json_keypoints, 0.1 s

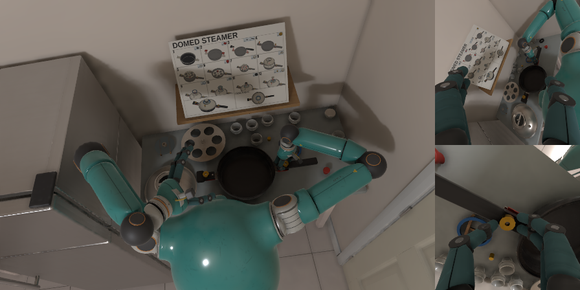R 343 -314 945, -1 0 -100, -52 86 0, 31, tips 0 -25 146, 12 24 147, -12 24 147. L 103 10 1434, 70 -55 -45, -67 -29 -68, 126, tips 0 75 145, 12 -74 147, -12 -74 147. Base. Camera -279 -93 2178, 53 5 -85, -11 -99 -12
{"right": {"points": [343.5, -313.7, 1064.5, 355.8, -335.7, 944.4, 329.2, -291.6, 944.7], "thumb": [0.0, -24.9, 145.5], "index": [11.5, 23.7, 146.8], "middle": [-11.5, 23.6, 146.5]}, "left": {"points": [18.8, 76.3, 1488.2, 53.5, -11.7, 1384.4, 151.8, 31.2, 1483.7], "thumb": [0.0, 75.1, 145.4], "index": [11.5, -74.1, 146.5], "middle": [-11.5, -74.1, 146.5]}, "base": [0.0, 0.0, 0.000]}

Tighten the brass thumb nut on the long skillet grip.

{"right": {"points": [344.2, -313.8, 1064.5, 364.0, -327.8, 944.2, 320.9, -299.4, 944.9], "thumb": [0.0, -25.1, 145.4], "index": [11.5, 24.2, 146.1], "middle": [-11.5, 23.5, 146.3]}, "left": {"points": [18.9, 76.3, 1488.2, 53.6, -11.7, 1384.3, 151.9, 31.2, 1483.6]}, "base": [0.0, 0.1, 0.000]}
